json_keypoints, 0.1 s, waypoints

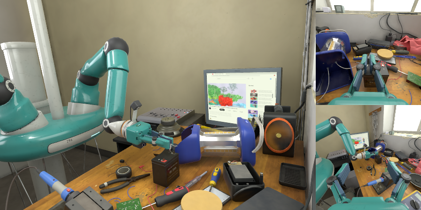R 420 -331 1024, 42 90 -7, 90 -43 -6, 96. L 647 -10 858, 99 -5 -12, -5 -100 -3, 6. Camera 954 -471 1101, -56 80 -23, 83 56 -9
{"right": {"points": [369.1, -439.3, 1032.2, 367.3, -306.1, 1027.2, 472.0, -355.5, 1020.2]}, "left": {"points": [528.3, -4.0, 872.6, 646.7, -22.4, 858.0, 647.9, 3.1, 858.6]}}

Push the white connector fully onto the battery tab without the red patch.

{"right": {"points": [368.9, -439.2, 1032.1, 367.0, -306.1, 1027.2, 471.8, -355.4, 1020.2]}, "left": {"points": [532.1, -1.0, 859.0, 651.2, -19.4, 855.5, 652.5, 4.1, 855.9]}}
